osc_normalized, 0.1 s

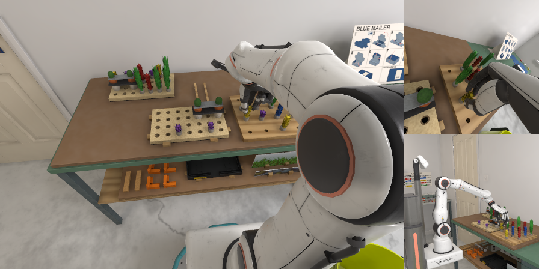R 583 -100 114, 0 0 -100, 64 -76 0, 17, tips 22 47 176, 34 86 178, 9 86 178, -14 57 89, -30 56 80. Base. Camera 18 148 629, 65 -7 -76, -10 -100 0

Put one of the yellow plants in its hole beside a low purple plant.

[-0.002, 0.018, 0.098, 0.000, 0.000, 0.007, 0.97, 0.000, 0.000, 0.000, 0.000, 0.000, 0.000, 0.000, 0.000, 0.000, 0.000, 0.003, -0.007, -0.001, 0.003, -0.009, 0.000, 0.000, 0.000]
